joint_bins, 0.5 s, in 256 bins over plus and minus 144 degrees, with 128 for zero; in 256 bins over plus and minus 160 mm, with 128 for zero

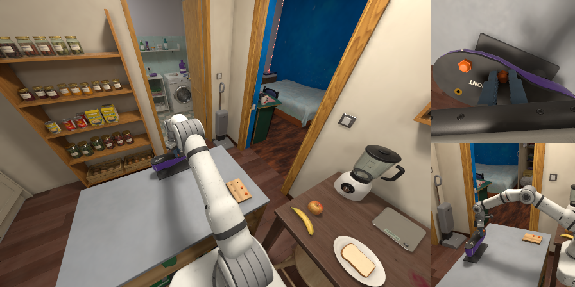R joints -1 55 63 0 63 150, 754 14 150, -1 0 -100, -51 86 0, 16. Torso joints 606. Base. Camera 2 111 791, 71 -36 -61, -45 -89 0

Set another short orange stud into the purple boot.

128 128 128 128 128 128 58 128 128 128 128
